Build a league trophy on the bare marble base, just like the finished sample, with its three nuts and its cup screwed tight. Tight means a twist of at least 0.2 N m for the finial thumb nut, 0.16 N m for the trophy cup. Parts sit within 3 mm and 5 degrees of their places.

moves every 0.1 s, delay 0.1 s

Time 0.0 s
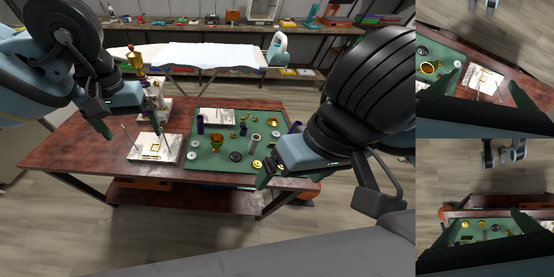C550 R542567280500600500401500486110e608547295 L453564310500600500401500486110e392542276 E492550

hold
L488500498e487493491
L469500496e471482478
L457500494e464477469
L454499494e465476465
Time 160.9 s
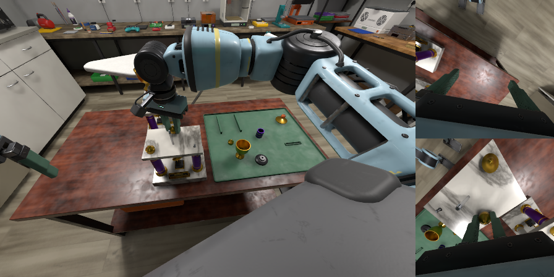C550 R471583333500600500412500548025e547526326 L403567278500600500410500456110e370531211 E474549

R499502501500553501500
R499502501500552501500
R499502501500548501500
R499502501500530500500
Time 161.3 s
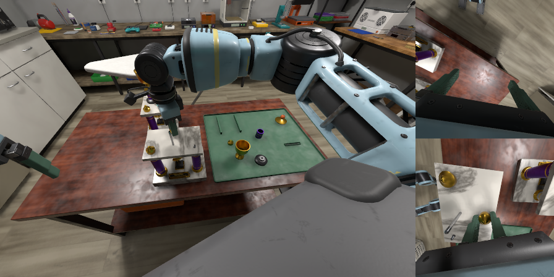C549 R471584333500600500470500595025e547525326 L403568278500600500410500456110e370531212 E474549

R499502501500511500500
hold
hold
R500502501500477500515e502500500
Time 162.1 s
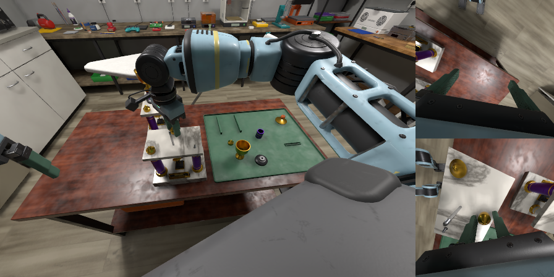C550 R471585333500600500418500557034e547526326 L403568278500600500410500456110e370531211 E474549

R500500500500445500500e500504501
R500500500500445500500
R500500499500445500500e502501500
R500499500500445500500
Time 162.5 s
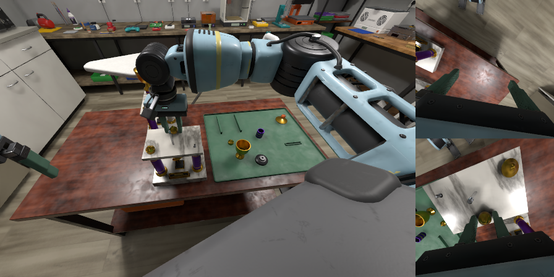C550 R471585333500600500403500477034e548528327 L403568278500600500410500456110e370531211 E474549

R500500500500445500500
R500502500500445499500
R500499500500445499500e499501500
R500499500500445500500
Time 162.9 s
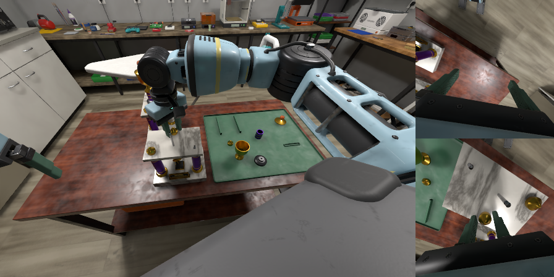C550 R471585333500600500452500413034e547530327 L403569278500600500410500456110e370532211 E474549

R500499500500444500500
R500500500500445500500e499500500
R500500500500445500500
R500499500500445500500
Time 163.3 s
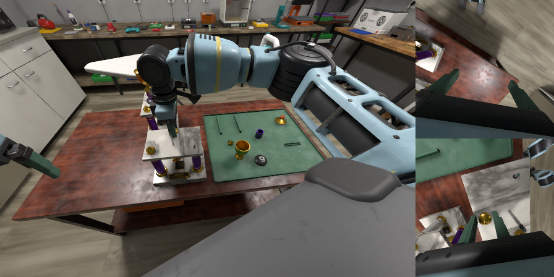C550 R471585333500600499533500406034e547531327 L403569278500600500410500456110e370532211 E474549

R500500500500445500500
R500501500501445500500e500500500
R500501500501445500500
R500499500500445500500
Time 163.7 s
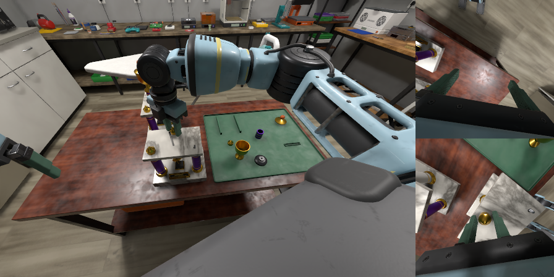C550 R471585333500600500592500461034e547532327 L403569278500600500410500456110e370532211 E474549

R500500500500444499500
R500500500500445500500e499499500
R500500500500445500500
R500499500500445500500
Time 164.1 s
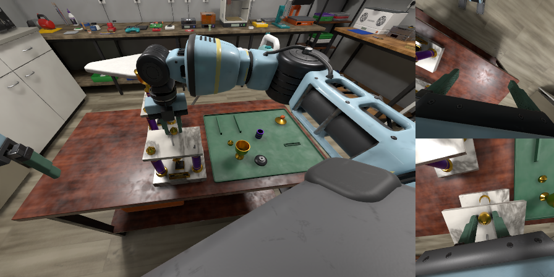C550 R471585333500600500590500543034e547533327 L403569278500600500410500456110e370532211 E474549

R500500500500445500500
R500500500500445500500e502499500
R500500500500453500485
R500500500500491500500
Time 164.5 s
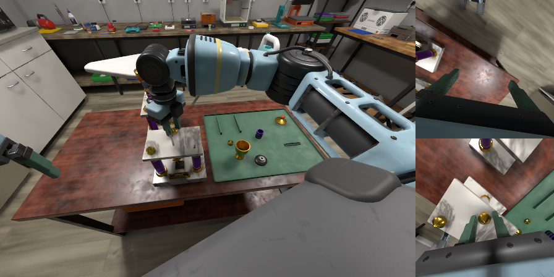C550 R471584333500600500533500594030e547533327 L403568278500600500410500456110e370531211 E474549

R500500500500533500500
R500500500500552500500e501498500
R500500500500555500500
R500500501500555500493
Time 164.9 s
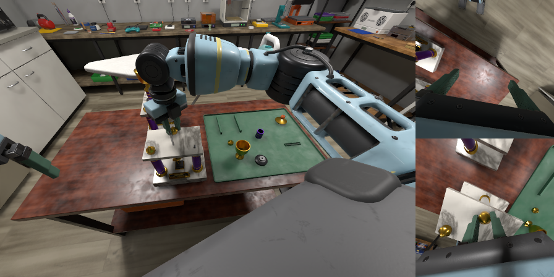C550 R471584333500600499583500556025e547532327 L403568278500600500410500456110e370531211 E474549

R500500501500556500500e500498500
R500500501501556500500
R500500501501555500500e500497500
R500500501500555500500
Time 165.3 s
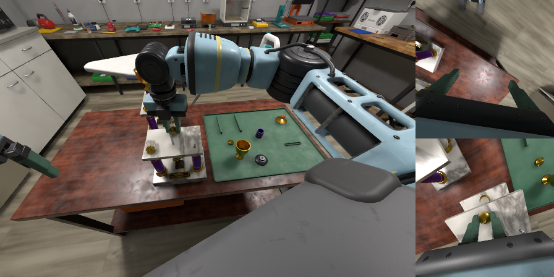C550 R471583333500600500597500476025e547531327 L403567278500600500410500456110e370531211 E474549

R500500501500555500500e501495499
R501500501500555500500
R501500501500555500500
R501500501500556500500e501497500
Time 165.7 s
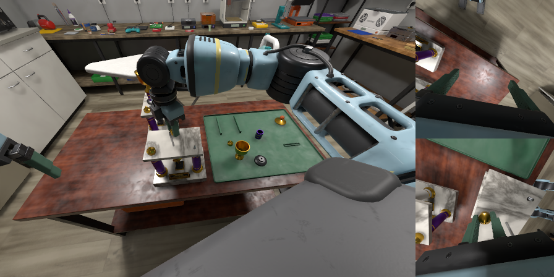C549 R471585333500600499547499412025e547532327 L403570278500600500410500456110e370532212 E474549

R501500501500555500500
R501500501500555500500
R501500501500556500500e500496500
R501500500500556500500
